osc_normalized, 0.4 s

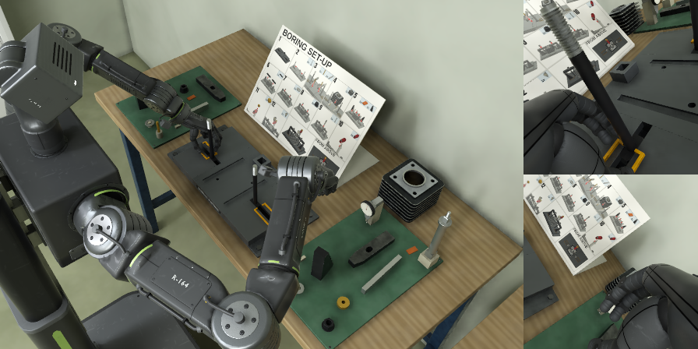R 469 -301 260, 0 0 -100, 94 34 0, 26, tips 13 20 105, 20 59 105, 5 59 105, -9 33 55, -18 33 50. L 467 135 45, -6 -30 -95, -87 49 -10, 32, tips 13 -17 104, 20 -62 105, 6 -61 106, -8 -34 55, -18 -33 50. Base. Camera -51 -797 1162, 40 52 -76, 79 -61 0

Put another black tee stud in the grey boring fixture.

[0.000, 0.000, 0.000, 0.000, 0.000, 0.000, 0.34, 0.000, 0.000, 0.000, 0.000, 0.000, 0.000, 0.000, 0.000, 0.000, 0.000, 0.000, 0.000, 0.000, 0.000, 0.000, -0.004, 0.007, -0.004, 0.000, 0.000, 0.000, 0.21, 0.000, 0.000, 0.000, 0.000, 0.000, 0.000, 0.000, 0.000, 0.000, 0.000, 0.000, 0.000, 0.000, 0.000, 0.000, 0.000, 0.000, 0.000]
